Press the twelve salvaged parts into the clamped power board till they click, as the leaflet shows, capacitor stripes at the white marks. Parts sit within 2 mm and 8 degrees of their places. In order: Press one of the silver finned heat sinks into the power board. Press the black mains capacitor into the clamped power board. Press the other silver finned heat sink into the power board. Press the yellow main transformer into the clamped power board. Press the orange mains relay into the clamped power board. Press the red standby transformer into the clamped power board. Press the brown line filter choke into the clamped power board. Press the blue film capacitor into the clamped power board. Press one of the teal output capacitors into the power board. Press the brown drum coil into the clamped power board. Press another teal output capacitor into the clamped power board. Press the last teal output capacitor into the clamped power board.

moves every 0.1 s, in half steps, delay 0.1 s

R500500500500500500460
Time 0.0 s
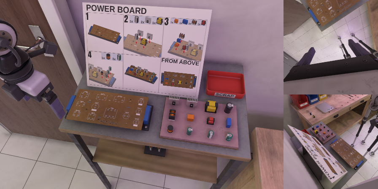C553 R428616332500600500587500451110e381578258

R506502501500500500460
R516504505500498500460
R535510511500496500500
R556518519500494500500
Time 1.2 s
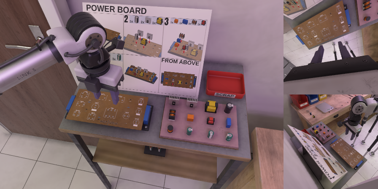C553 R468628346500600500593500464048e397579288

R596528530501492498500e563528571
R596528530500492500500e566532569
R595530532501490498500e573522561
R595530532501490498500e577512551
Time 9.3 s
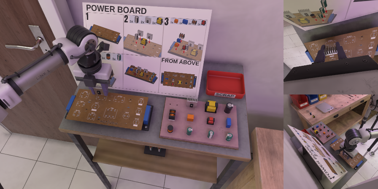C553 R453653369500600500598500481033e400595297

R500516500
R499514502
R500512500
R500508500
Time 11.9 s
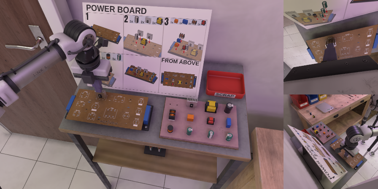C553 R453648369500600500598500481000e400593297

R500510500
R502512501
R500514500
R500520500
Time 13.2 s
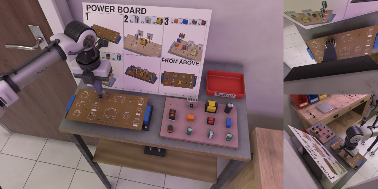C553 R453649369500600500598500481000e400593297

R505490499500498500500
R515478497500494500536
R538474494500484500500
R561476491500474500500
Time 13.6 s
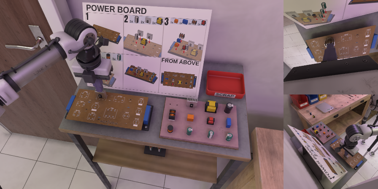C553 R454646369500600500599500483000e400592297

R579482488500468500500e537476524
R589490487500464500500e542478527
R591498486500462500500e547482530
R590502488500462500500e549488531
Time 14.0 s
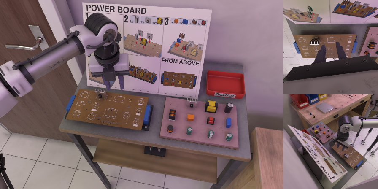C553 R470642366500600500600500506036e408587302

R590500488501462498500e552488530
R591500486501462498500e555488529
R591500486500462500500e559492530
R591502486500462500500e563490527
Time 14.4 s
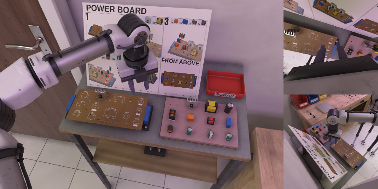C553 R491642364500600500594500535036e419585309

R591502486501462498500e565488524
R591500486501462498500e563508527
R591500486500462500500e565524531
R590502488500462500500e569514524
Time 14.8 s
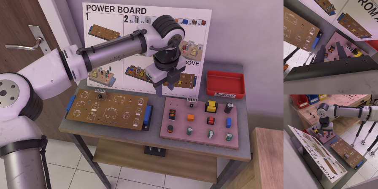C553 R511643361500600501580500560036e434584315

R591500486501462498500e573500517
R591500486501462498500e578496513
R591500486501464498500e582496511
R591502486501464498500
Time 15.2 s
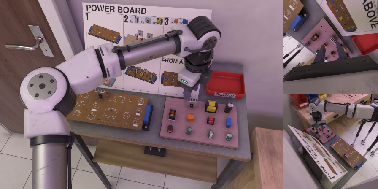C553 R531643358500600500559500581036e450585319

R591504486501462498500
R589512487500462500500
R580524489500466500500e575512498
R566536490501472498500e562512497
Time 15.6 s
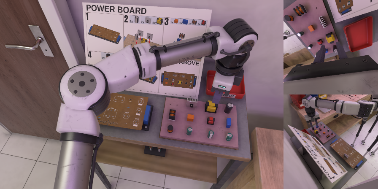C553 R551644355500600500534500594036e468587320

R541534494501482498500e535518500
R517528498501492498500e512516503
R504516500
hold
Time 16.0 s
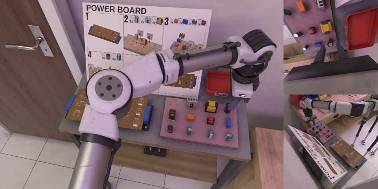C553 R561651354500600500520500598036e477590320

R499500502500500500500
hold
R500500500
R498502499
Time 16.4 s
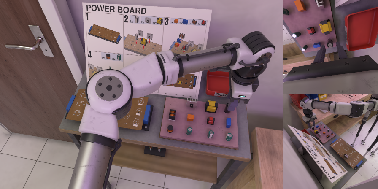C553 R561652354500600500520500598036e477590320

R498514499
R497528501
R497536501
R500536500500500500474
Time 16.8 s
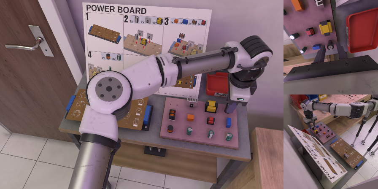C553 R560656354500600500519500598036e477592320

R501524498
R501510498
R500504500
hold
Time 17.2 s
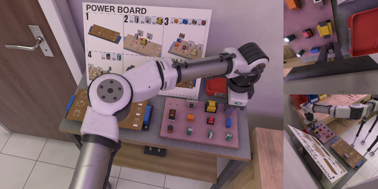C553 R560660353500600500519500598021e477595321

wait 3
R500490500
R499476502
R495450501500504500500e497470494
R483432502500508500500e488460493
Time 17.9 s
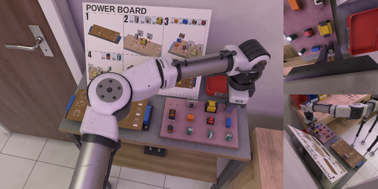C553 R560657354500600500520500598021e477594321

R454438503500520500500e458464496
R426458503499530502500
R409476505499536502500
R406488506497536501500
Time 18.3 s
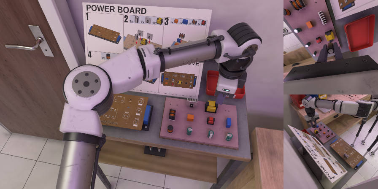C553 R548645354500600501537499593021e468586320

R406498506497536501500e413496494
R407502504499538502500e415496490
R407500504500538500500e417498487
R408500507500536500500
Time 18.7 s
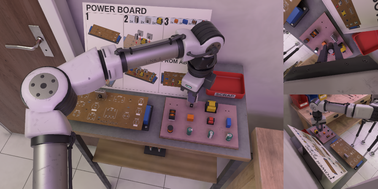C553 R528644355500600500562500579021e448585319

R408502507499536502500
R409500505499536502500
R407500504500536500500e426504473
R407500504500536500500e428504469
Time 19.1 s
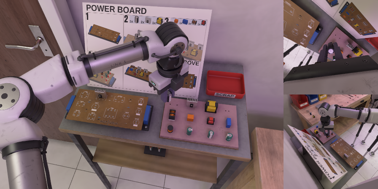C553 R508644356500600500581499559021e431587315

R409500505499536502500e433508468
R408500507499538502500e436514467
R406500506499538502500e438512464
R407500504500536500500e440508460
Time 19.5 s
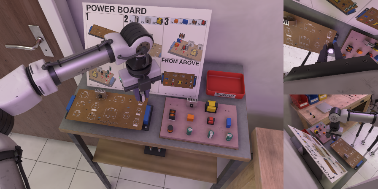C553 R487644357500600500594500534021e415589308

R409500505500536500500e444512461
R409500505499536502500e449512461
R407504504499536502500e451514460
R409506505500536500500e452516458
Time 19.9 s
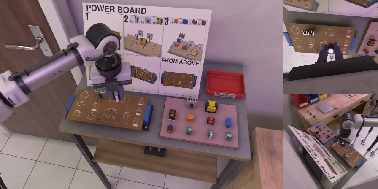C553 R467644358500600500600500507021e402591299

R418510506500534500500e459518462
R431516504500528500500e469516470
R454520503499520502500
R477520500499510502500
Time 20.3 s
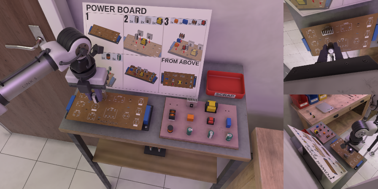C553 R450647359501600500599499484021e393595291

R491514499500504500500
R497504501
hold
hold
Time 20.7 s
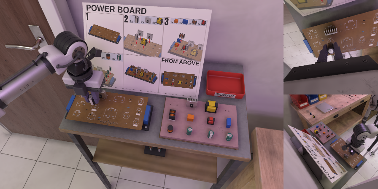C553 R448649359501600500598499480021e392597290

R500514500
R500528500
R500526500
R502516501
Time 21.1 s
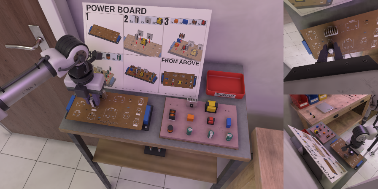C553 R448653359501600500598499480021e392598290

R500510500502500501500
R500510500
hold
hold
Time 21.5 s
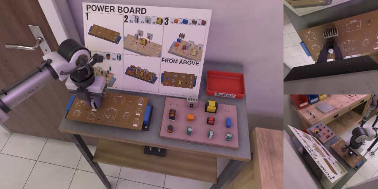C553 R449655359500600501598500480021e392600290

hold
R500506500
R500510500
R500514500
R500516500
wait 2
R500520500
R500522500
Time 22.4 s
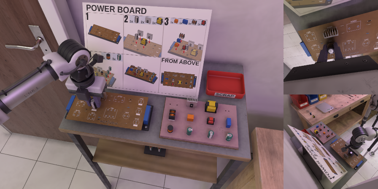C553 R449655359500600501598500480021e391600290

hold
hold
R500508500
R500498500
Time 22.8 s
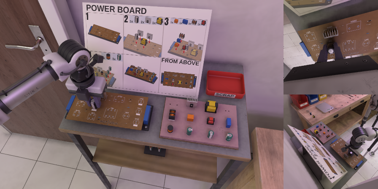C553 R449655359500600501598500480021e392601290

R500494500e501490498
hold
hold
hold
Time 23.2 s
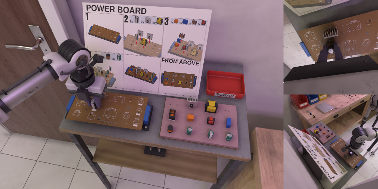C553 R449655359500600500598500480021e392600290

R500496500500500500510
R500498500500500500509
hold
hold
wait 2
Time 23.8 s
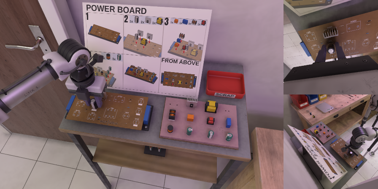C553 R449655359500600501598500480030e392600290

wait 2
R500490500
R500474500
R502450501
R512434500500500500518e511466504
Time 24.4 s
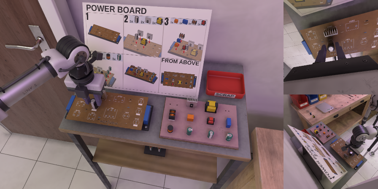C553 R448651359500600500598500480030e392599290

R540434498e525460517
R572444500e537466531
R592466500e550476545
R601486501e555484548
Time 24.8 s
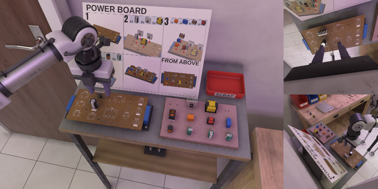C553 R460638359500600500598500480048e397591293

R604498500e558490548
R605502499e561494547
R605502499e565498547
R604502500e571498546
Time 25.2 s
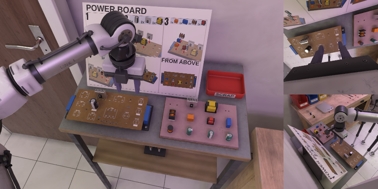C553 R482637359500600500598500480048e410588304

R604504500e575496541
R604502500e577498538
R606502501e581500536
R604506500e581504531
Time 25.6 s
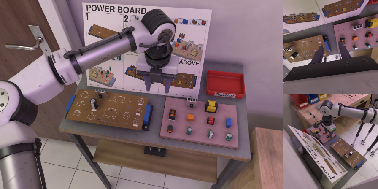C553 R505638359500600500598500480048e426588313

R602518499e583508528
R595532500e579514523
R573548498
R547556499
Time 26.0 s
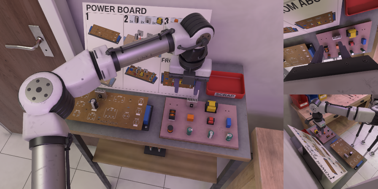C553 R527643359500600500598500480048e445589320

R523548500
R509532501
R500516500
R500504500
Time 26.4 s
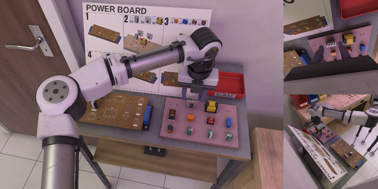C553 R531652359500600500598500480048e450595322

hold
hold
R499514502
R499528502
R500536500e499510502
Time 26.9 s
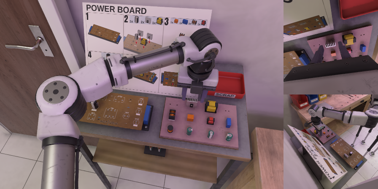C553 R531653360500600500598500480048e450596322

R500534500500500500475
R500522500
R498512499
hold
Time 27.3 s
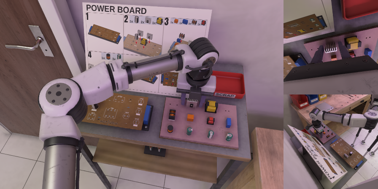C553 R531660360500600500598500480048e450599322

hold
hold
hold
hold
R502488501
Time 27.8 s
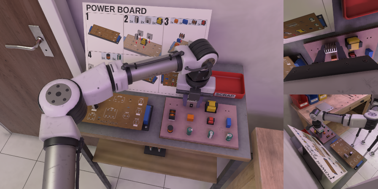C553 R531661360500600500598500480033e450599322

R500472500
R486450501
R466436503
R436446507e447468483
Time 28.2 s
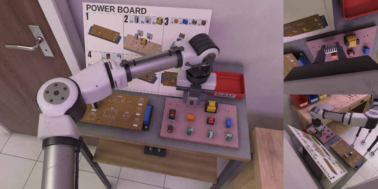C553 R530655360500600500598500480033e449596322

R409466509e425476477
R393482512e416490474
R391494513e415500471
R392500511e420498467
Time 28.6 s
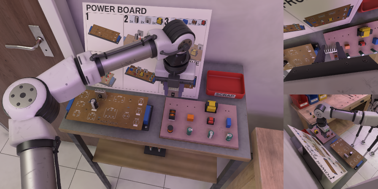C553 R512646362501600501598499480033e434592317

R392500511
R389500512
R391504513e433504461
R401512512
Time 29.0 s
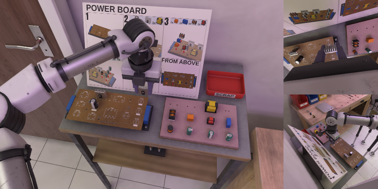C553 R488646364501600500598499480033e416593310

R416516509
R446522506
R473522503
hold
